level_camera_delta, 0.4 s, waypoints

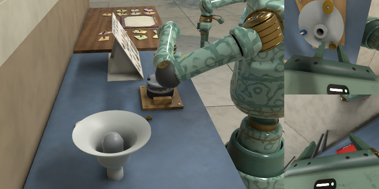R 344 552 1634, 0 100 0, -36 0 -93, 110. L 102 565 1190, 0 100 0, 97 0 -26, 38. Base. Camera 688, -1 47 88, 100 1 0

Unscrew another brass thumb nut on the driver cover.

R500500500 L500500500500568500462 B500500500
